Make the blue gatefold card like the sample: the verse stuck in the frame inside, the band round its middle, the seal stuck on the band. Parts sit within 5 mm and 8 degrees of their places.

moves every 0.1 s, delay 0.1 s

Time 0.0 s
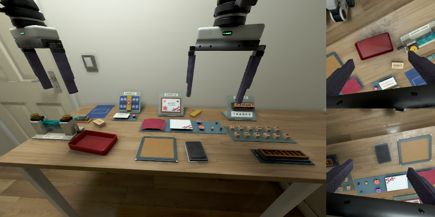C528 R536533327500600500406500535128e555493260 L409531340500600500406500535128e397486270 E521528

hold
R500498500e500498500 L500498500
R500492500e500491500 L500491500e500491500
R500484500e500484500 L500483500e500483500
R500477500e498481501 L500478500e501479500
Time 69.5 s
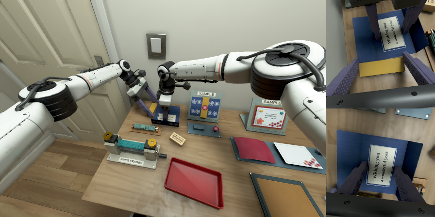C544 R503614349500600500484500401064e555524300 L487609362555582484477497403103e429545302 E501544

L504487493
L503486491e487490499
L503488490e487490498
L503489489
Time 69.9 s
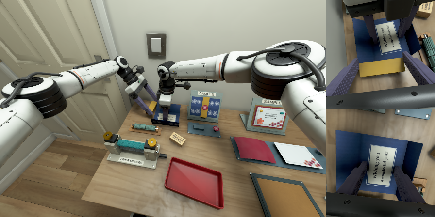C544 R503613349500600500484500401064e555523300 L487604360555582484477497403104e424541301 E501544

L501491489
L493495494
R499506499 L486500502
R499501499 L489510510501499500500
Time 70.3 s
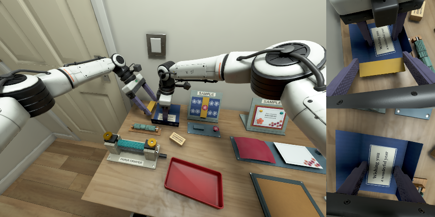C544 R503614349500600500484500401064e555524300 L485601357556581483475497403104e418539300 E501544

R499496499500499500460 L498518514502498500500
R499494498500499500460 L502520514502498501500
R499493496500499500460 L502517512503498501500
R499496494 L501510508
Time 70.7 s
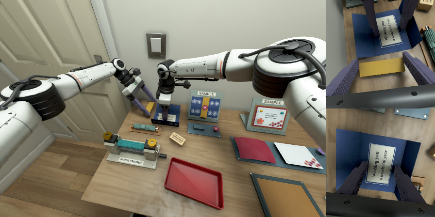C544 R503612348500600500486500401063e555522299 L483608362556582486477499403103e422543301 E501544

R499498494500500500460 L500503504501499500500
R500501494500500501470
R500503495
R500505497
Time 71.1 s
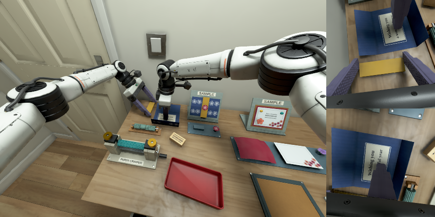C544 R503611345499600500486500401000e557521299 L484610364556582488479500402103e424544301 E501544

R499506499
R500506500
R500505500
hold
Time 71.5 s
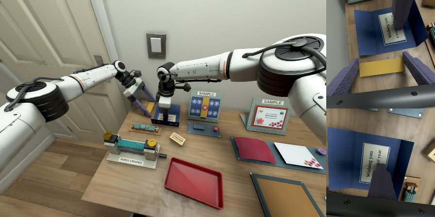C544 R502613345499600500486500401000e557521299 L483610364556582488478500402103e424544301 E501544

R500504500 L500501500
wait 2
L505501500
R500505500 L509501500500501500500
L509501499
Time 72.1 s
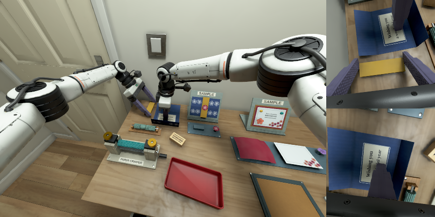C544 R502613345500600500486500401000e557522299 L484610364556582488479500402103e424545301 E501544

L505500498
L502499497
L500497496500501500500
L498492493499503500500
